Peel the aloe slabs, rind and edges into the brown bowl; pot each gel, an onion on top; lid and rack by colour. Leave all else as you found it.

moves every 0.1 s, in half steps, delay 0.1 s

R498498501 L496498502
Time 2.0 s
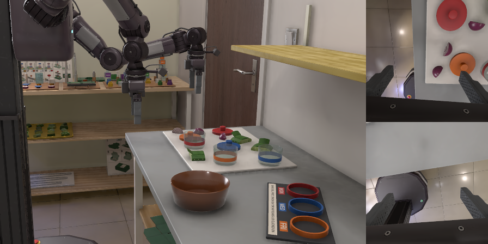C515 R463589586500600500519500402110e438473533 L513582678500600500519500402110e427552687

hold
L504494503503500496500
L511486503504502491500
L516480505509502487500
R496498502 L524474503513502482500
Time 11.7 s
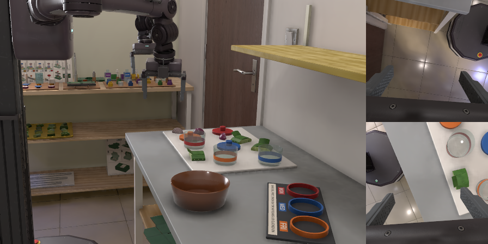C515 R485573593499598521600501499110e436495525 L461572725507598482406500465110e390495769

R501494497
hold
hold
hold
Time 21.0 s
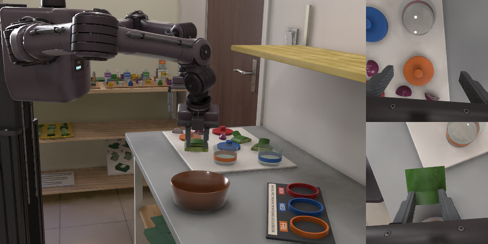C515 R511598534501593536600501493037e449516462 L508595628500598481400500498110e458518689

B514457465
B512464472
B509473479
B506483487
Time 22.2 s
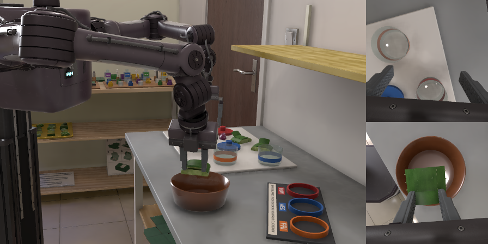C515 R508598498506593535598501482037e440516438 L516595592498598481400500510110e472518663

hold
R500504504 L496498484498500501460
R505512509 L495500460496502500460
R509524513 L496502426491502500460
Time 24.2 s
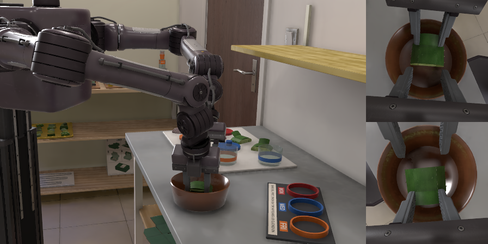C515 R511614501507593536598500483037e444524441 L514606517491588453402500518047e498527619

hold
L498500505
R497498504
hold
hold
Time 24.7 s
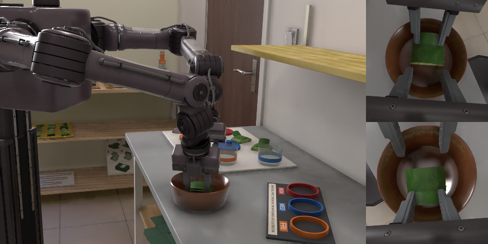C515 R511614501507593536598500483037e445524441 L514607517491588453402500518047e498527620

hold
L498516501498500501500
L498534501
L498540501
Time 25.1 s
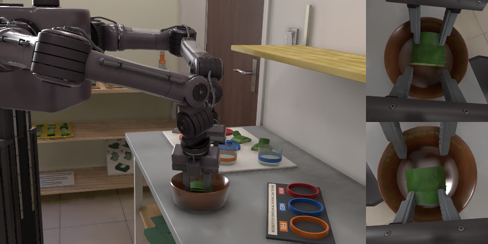C515 R511614501507593536598500483037e445524441 L514611517491588453402499518047e498529619

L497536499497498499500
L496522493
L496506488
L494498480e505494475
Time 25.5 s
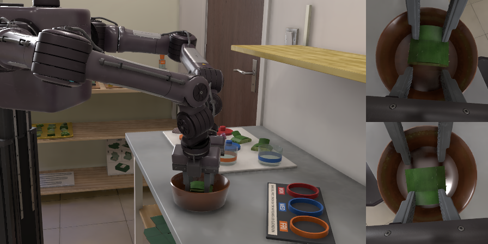C515 R511614501506593536598500483037e445524441 L514616516491587452401500517047e498532618

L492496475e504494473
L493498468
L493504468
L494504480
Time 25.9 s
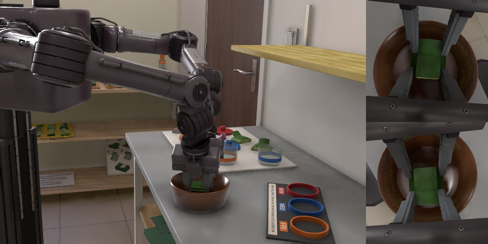C515 R511614501507593536598500483037e445524441 L512616509491587452402500517047e499532612

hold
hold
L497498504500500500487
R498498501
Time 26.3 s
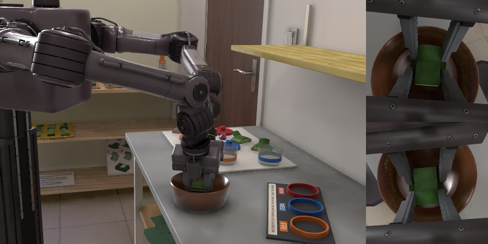C515 R511614501507593536598500483037e445524441 L512616508491587452401500517047e499533611

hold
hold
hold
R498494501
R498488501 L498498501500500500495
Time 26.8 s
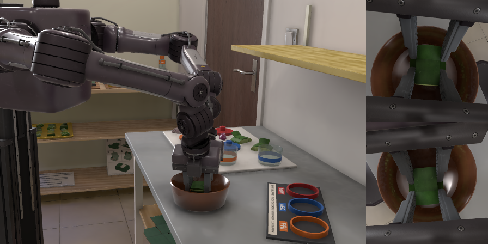C515 R511614501507593535598500482037e444524441 L512616508491587452401500517038e499533611

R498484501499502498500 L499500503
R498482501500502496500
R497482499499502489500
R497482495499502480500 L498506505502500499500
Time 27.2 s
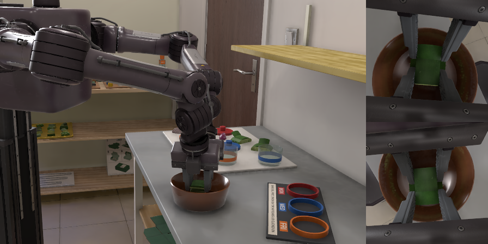C515 R511612501511594533598496481037e443523439 L512615508491587451402500518038e499532611

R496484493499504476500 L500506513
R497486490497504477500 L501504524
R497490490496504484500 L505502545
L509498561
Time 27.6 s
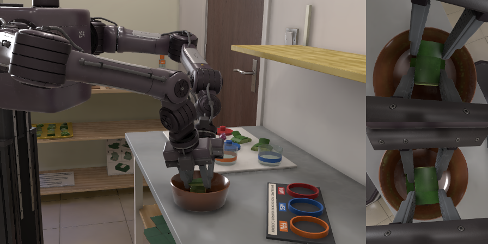C515 R510610501525591533596481481037e437524435 L512615510491587451402500519038e499532612

L507484553
R498500501499500503500 L507472539
R497510504502498508500 L503454523
R499520507504498516500e531500522 L501440511
